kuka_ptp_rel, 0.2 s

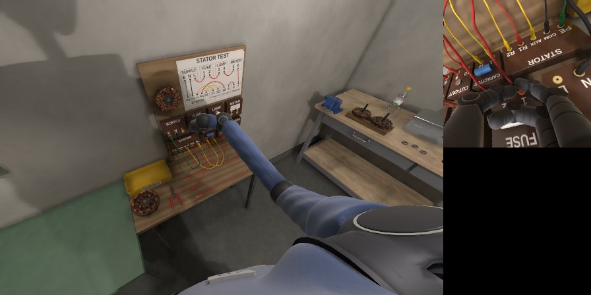R joints 31 19 -21 101 -50 -73 3, 941 -156 280, 71 3 -70, 20 95 25, 0, tips 0 -12 168, 15 4 172, -15 -25 120. Torso joints 934. Base. Head -20 45. Camera 129 -33 932, 66 -23 -71, -34 -94 0

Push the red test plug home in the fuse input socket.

PTP_REL {A1 0.15, A2 0.27, A3 -0.51, A4 -0.32, A5 0.67, A6 0.37, A7 -0.18}
SET_thumb({thumb_x 0.0, thumb_y 5.5, thumb_z -3.8})
SET_index({index_x 0.0, index_y -2.6, index_z -1.2})
